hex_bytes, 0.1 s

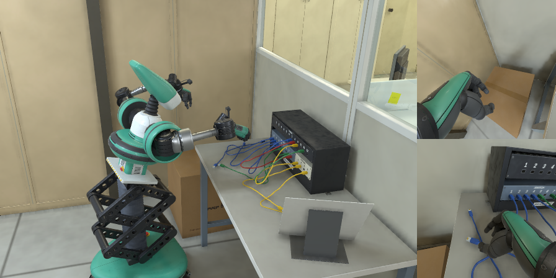R 213 955 2143, 16 85 50, 97 -5 -22, 14, tips 15 26 125, 15 67 125, 6 44 74, -10 40 66, -22 39 60. L -122 814 2322, 20 98 -8, -36 0 -93, 14, tips 15 -27 124, 15 -68 126, 6 -43 74, -10 -40 66, -21 -39 59. Base. Camera 1776, 0 41 91, 100 0 0

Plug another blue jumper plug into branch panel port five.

801803815800800800DA7800800800800800800800800800800800800800800800800800800800800800DB0800800800800800800800800800800800800800800800800800800
